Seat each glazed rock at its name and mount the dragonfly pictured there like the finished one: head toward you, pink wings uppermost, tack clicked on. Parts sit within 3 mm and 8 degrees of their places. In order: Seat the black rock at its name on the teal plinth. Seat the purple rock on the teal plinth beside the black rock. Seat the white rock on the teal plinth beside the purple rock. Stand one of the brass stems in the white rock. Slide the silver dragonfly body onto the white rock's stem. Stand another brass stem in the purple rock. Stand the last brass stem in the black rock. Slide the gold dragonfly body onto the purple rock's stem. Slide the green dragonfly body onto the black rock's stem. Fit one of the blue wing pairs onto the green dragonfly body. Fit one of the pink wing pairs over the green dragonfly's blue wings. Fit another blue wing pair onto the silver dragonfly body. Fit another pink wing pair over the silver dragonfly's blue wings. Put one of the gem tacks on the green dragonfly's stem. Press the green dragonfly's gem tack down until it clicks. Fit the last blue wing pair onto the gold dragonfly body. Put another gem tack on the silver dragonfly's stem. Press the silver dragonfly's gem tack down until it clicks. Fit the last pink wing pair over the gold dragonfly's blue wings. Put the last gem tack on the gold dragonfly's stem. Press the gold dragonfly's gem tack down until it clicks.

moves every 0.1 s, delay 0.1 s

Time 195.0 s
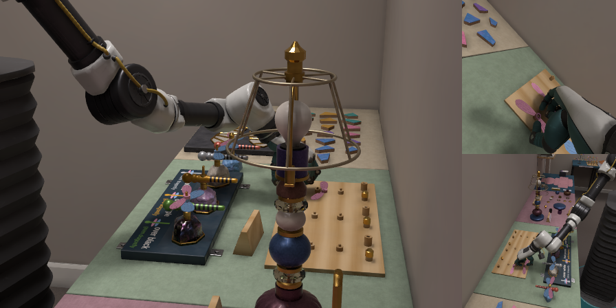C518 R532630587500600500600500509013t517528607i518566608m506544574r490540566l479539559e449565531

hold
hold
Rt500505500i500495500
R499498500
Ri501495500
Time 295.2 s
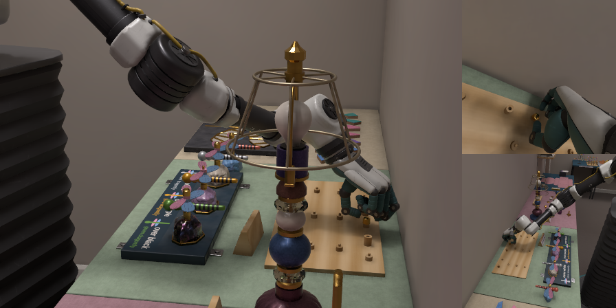C518 R562630539499600500591501459013t517527606i518566608m507544574r490540566l479539560e470552515

R499502500
hold
hold
Rt500505500i500495500
hold
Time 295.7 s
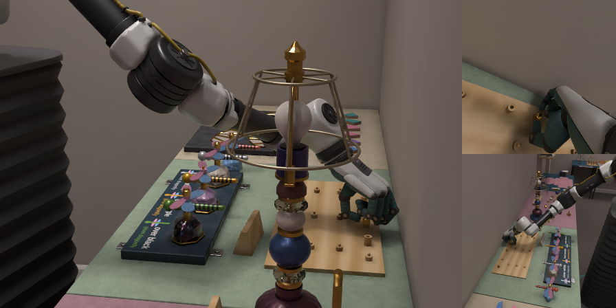C518 R562631539500600500591500459012t517528606i518566608m507544574r490540566l479539560e470553516

Ri500495500
Rt500502500i501495500
Ri501495500
Rt500502500i501495500
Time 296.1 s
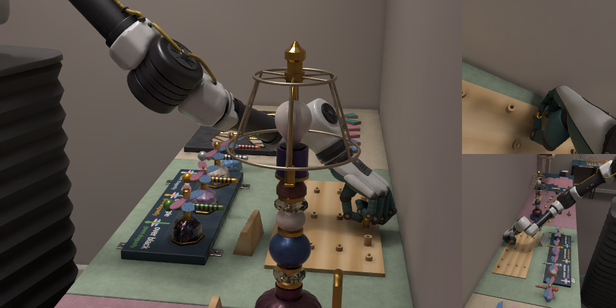C518 R562631539500600500591500459005t517532606i518560608m507544574r490540566l479539560e470553516

Rt500499499i500499499
Rt501502498i500498498m500500499r500500498l500501498
Rt501504497i501496497m500500497r500500497l501500497
Rl501500497
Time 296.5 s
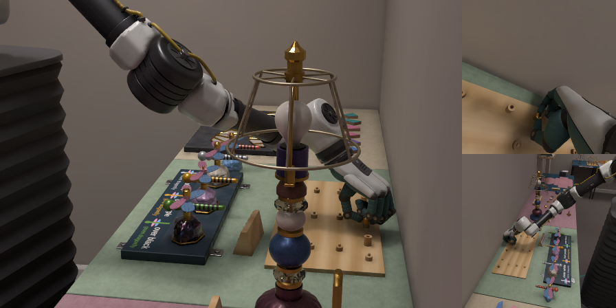C518 R562631539500600500591500459003t518533606i518558608m507544573r490540565l479539559e470553516

Rt500504499i501494498m500500497r500500497l501500497
Rt500504499m500500497r500500497
Rm500500497r500500497l500500498
Rm500500497r500500497l500500498
